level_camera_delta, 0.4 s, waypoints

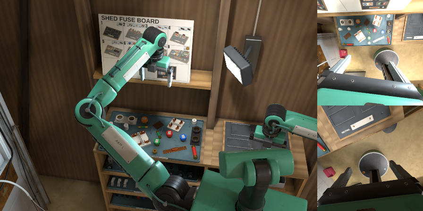R 413 1137 900, 0 100 0, 93 0 -37, 110. L -28 936 1123, 0 100 0, 93 0 -37, 110. Base. Camera 1387, -1 69 72, 100 2 0

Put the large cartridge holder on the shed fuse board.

R500598499500500500500 L500598500500500500500 B500500500
